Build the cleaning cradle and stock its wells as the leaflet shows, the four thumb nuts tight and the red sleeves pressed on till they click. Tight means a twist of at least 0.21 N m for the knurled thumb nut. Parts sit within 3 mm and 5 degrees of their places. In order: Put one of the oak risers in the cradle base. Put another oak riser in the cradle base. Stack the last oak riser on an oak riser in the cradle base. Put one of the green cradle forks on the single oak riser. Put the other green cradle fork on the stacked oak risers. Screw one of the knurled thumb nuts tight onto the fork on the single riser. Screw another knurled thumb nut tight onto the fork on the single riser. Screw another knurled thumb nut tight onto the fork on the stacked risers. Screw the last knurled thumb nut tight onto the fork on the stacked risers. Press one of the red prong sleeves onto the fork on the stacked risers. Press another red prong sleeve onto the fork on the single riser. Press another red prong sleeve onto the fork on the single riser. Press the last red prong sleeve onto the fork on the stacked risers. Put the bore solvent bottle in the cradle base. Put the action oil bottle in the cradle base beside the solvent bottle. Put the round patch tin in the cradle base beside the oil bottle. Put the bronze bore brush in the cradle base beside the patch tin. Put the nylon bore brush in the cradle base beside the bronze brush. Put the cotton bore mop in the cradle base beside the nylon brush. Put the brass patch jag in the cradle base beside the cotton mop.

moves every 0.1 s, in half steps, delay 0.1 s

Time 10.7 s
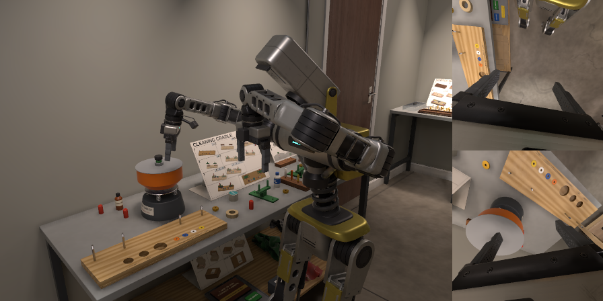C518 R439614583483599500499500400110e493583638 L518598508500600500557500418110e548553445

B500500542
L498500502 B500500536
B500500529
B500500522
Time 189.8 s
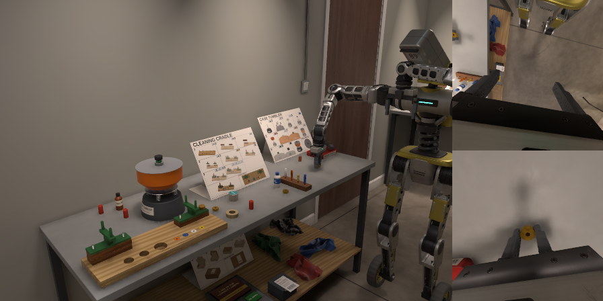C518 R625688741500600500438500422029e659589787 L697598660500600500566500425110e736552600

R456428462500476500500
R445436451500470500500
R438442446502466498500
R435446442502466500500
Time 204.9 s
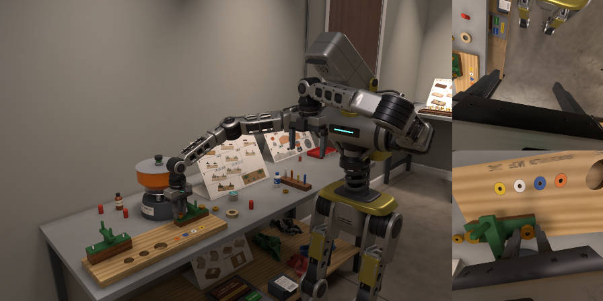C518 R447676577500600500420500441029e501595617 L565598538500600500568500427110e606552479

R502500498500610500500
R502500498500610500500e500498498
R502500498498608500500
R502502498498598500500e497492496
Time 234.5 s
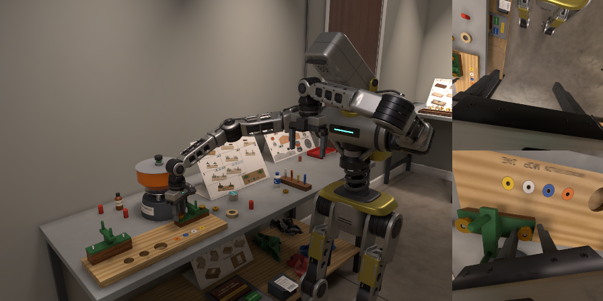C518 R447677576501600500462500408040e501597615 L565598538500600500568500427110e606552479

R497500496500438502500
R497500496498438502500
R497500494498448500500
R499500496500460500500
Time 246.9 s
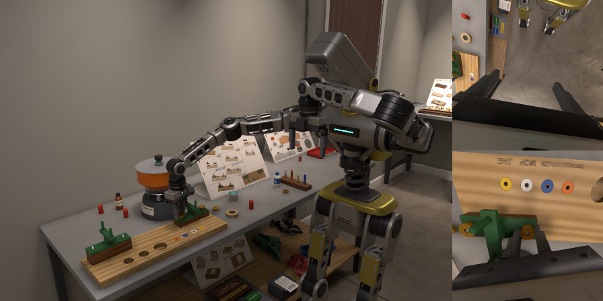C518 R447677577500600500441500419027e501596616 L565598538500600500568500427110e606552479

R498500498500600500500
R498500498500598500500e499492494
R498500498500580500500
R498500498500558500500
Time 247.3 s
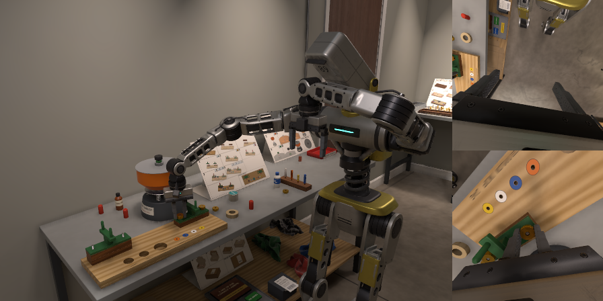C518 R447677577500600500403500477027e501595616 L565598538500600500568500427110e606552479

R498500498500532500500
hold
hold
R498500498500500500512
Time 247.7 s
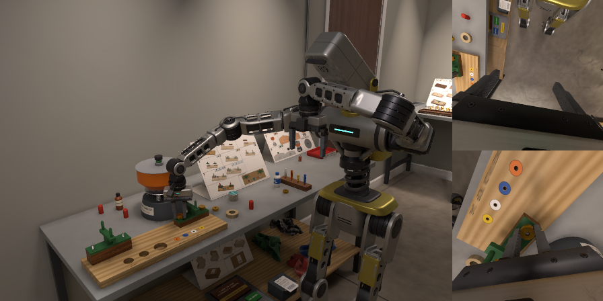C518 R447677577500600500400500496027e501595616 L565598538500600500568500427110e606552479

hold
R500500498500500500500
hold
R500498502500496500500
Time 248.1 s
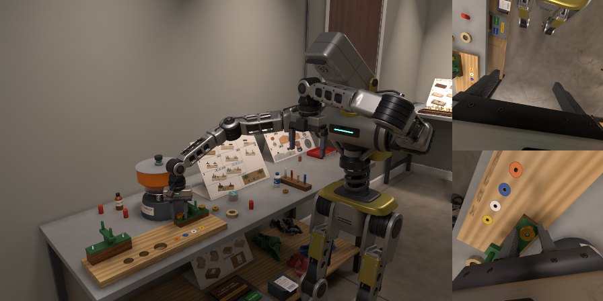C518 R447678576500600500400500496039e501595615 L565598538500600500568500427110e606552479

R498500502500478500500
R500500500500456500500
R500500500500428500500
R500500500500410500500
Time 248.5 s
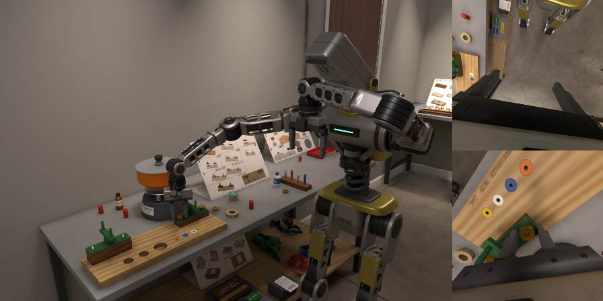C518 R447677576500600500407500464039e501596616 L565598538500600500568500427110e606552479

R500500500500420500500
R502500500500442500500
R500500500500468500500
hold
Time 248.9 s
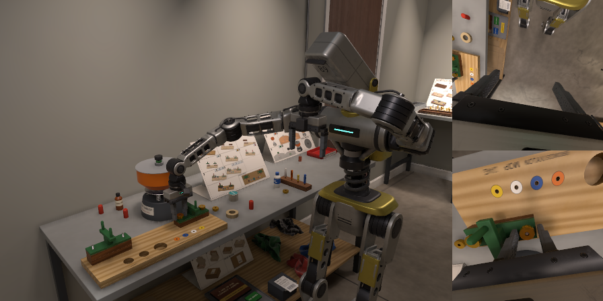C518 R447677577500600500432500427039e501596616 L565598538500600500568500427110e606552479

R500500500
hold
R500500500500500500481
hold
hold
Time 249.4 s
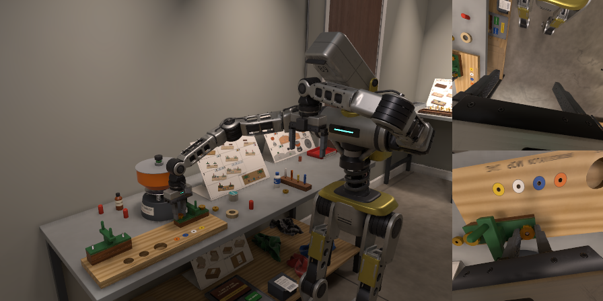C518 R447677577500600500432500427027e501596616 L565598538500600500568500427110e606552479

hold
R500500498498512500500e498492498
R500500498500532500500
R498500498500556500504
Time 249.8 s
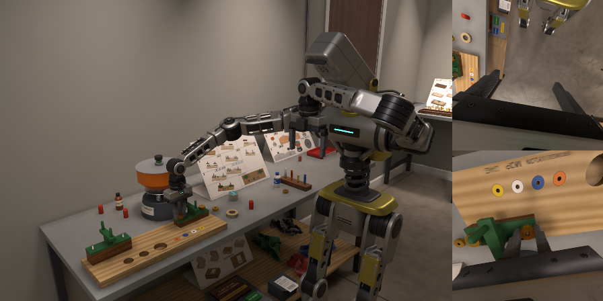C518 R447677577500600500427500431027e501596616 L565598538500600500568500427110e606552479

R498500498500582500500
R498500498500596500500
R498500498500602500500
R498500498500592502500e497494496
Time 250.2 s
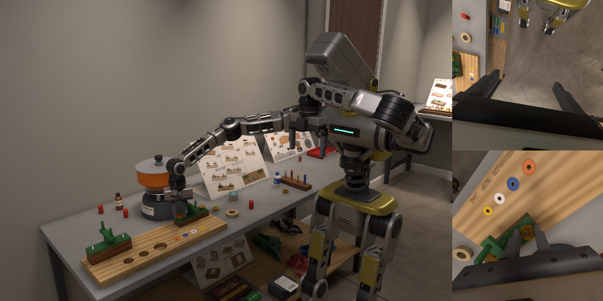C518 R447677577500600500401500485028e501596616 L565598538500600500568500427110e606552479

R498500498500572502500
R498500498500548500490
hold
hold
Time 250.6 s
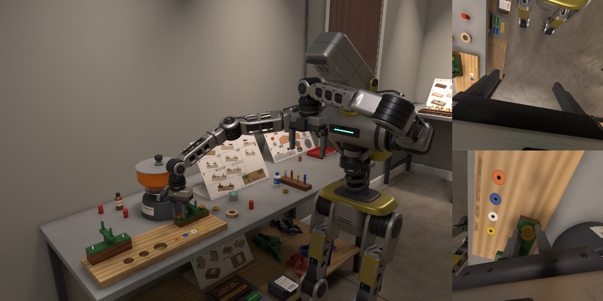C518 R447677576500600500404500530029e501595615 L565598538500600500568500427110e606552479

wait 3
R498500502500502500510
hold
hold
R502500500
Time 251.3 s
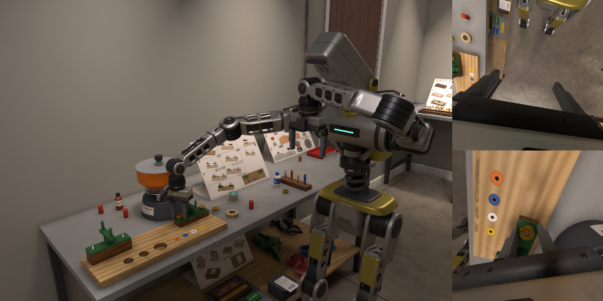C518 R447677577500600500405500531039e501595615 L565598538500600500568500427110e606552479

R502490500
R500472500
R504448499500498500500
R510426503500494500500
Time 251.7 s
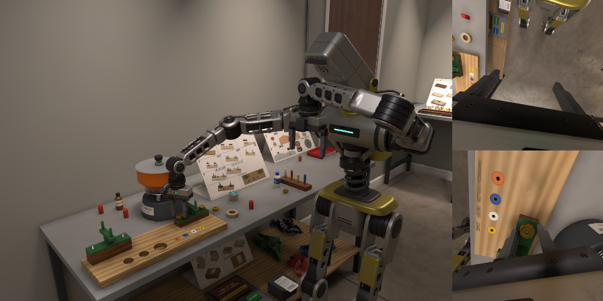C518 R447675577500600500405500531039e501594617 L565598538500600500568500427110e606552479

R523420507500486500512
R540426513500476500500
R551444515500470500500e517468560
R555462517500468500500e518476558
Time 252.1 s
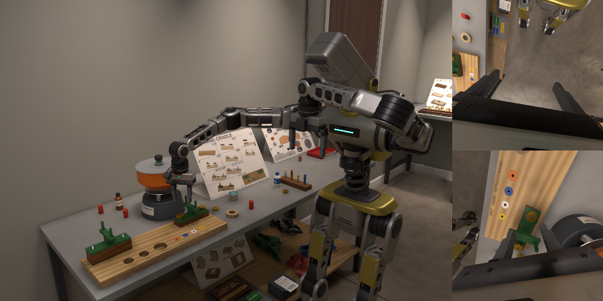C518 R452658578500600500402500520051e502586627 L565598538500600500568500427110e606552479

R555476517500468498500
R551486515502470498500
R542494512502474498500
R534498509500478498500
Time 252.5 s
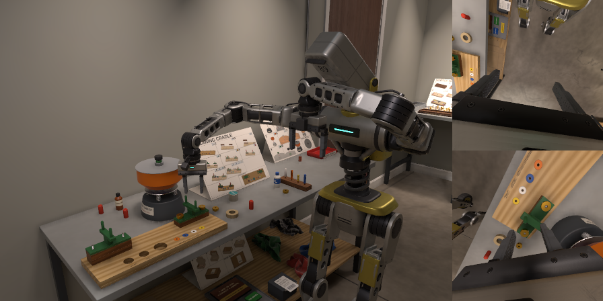C518 R465652582499600500400499494051e506582640 L565598538500600500568500427110e606552479

R525498509500484500500
R517498506500490500500
R510500503
R504502501500498498500
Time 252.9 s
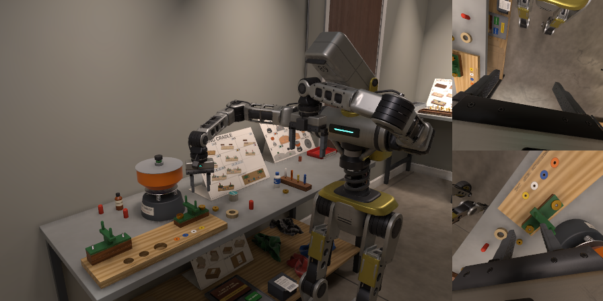C518 R469652584499600500401499484051e508583643 L565598538500600500568500427110e606552479

hold
R500500500
hold
B497500500
B491500500
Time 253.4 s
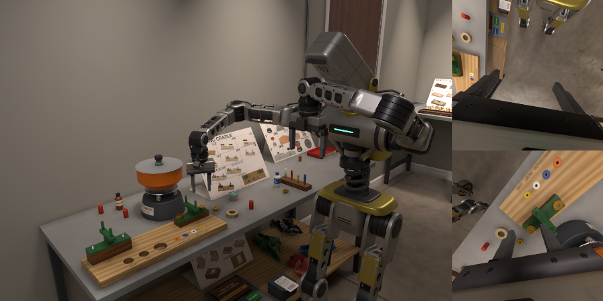C518 R470652584500600500401500483051e508583644 L565598538500600500568500427110e606552480

B481500499
B471500499
B462500499
B454500499
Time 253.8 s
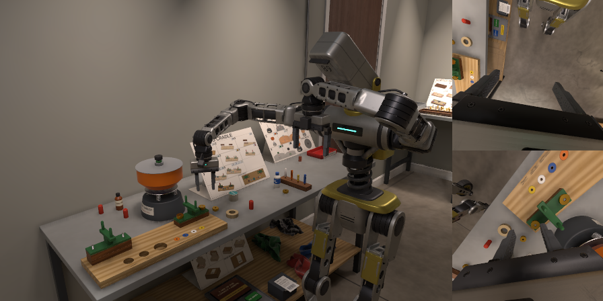C518 R475652589500600500401500483051e513583649 L570598543500600500568500427110e611552485

B447500498
B441500498
B437500498
B434500498
